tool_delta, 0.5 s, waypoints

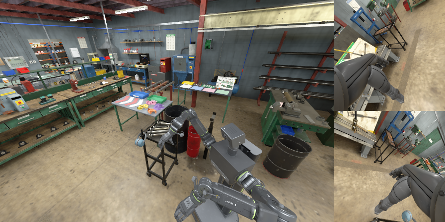R -16 704 661, 0 100 0, -92 0 -38, 81, tips 13 -10 103, 18 89 104, 3 90 105, -11 90 102, -24 88 86. L 75 785 284, 0 100 0, 92 0 38, 81, tips 13 10 103, 18 -89 104, 3 -90 105, -11 -90 102, -24 -88 86. Base. Camera 1990, -1 51 86, 100 2 0

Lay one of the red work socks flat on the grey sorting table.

R500500500500500500500 L500500500500500500500 B573507473
